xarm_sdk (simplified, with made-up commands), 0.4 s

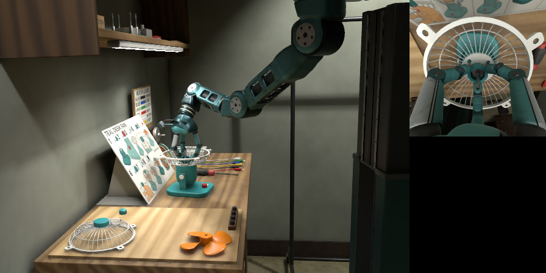R 464 -375 137, 0 0 -100, -70 -71 1, 34, tips 0 -26 152, 23 13 152, -21 12 152. Base. Camera 383 1102 495, 1 -98 -19, -100 0 -3
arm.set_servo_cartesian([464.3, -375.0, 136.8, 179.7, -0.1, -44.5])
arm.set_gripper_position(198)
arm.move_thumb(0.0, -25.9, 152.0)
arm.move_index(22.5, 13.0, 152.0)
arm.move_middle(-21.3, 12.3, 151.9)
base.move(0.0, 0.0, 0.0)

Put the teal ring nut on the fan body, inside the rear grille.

arm.set_servo_cartesian([464.0, -374.3, 134.6, 179.6, 0.1, -92.1])
arm.set_gripper_position(112)
arm.move_thumb(0.0, -15.7, 148.3)
arm.move_index(10.6, 4.0, 147.0)
arm.move_middle(-9.3, 3.3, 147.0)
